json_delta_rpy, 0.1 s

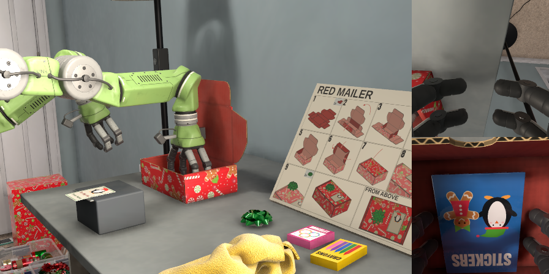R 676 -84 780, 0 0 -100, -4 100 0, 108, tips 18 -61 147, 18 63 147, -18 60 147, -18 -60 147. L 541 124 853, 36 2 -93, -5 100 0, 27, tips 18 21 130, 18 -22 130, -18 -21 131, -18 21 131. Base. Camera 7 -1347 1169, 49 85 -19, 86 -50 -5

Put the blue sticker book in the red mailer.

{"right": {"position": {"x": -0.9, "y": 0.5, "z": 12.2}, "grip": 0.84}}
